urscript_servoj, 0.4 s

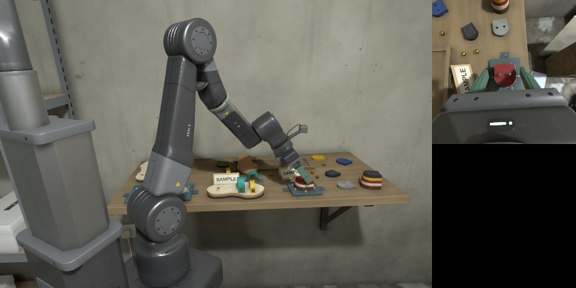R joints 20 27 109 -55 26 87, 498 -276 58, 29 -49 -82, -86 -51 0, 70. Torso joints 331. Base. Camera -356 -433 461, 82 48 -32, 49 -87 -6
servoj([0.3430, 0.4685, 1.9016, -0.9602, 0.4602, 1.5111])
rq_move(92)
set_torso([0.331])
set_base([0.000, 0.000, 0.0000])

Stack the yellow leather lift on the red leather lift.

servoj([0.3364, 0.4871, 1.7497, -0.6683, 0.3857, 0.9666])
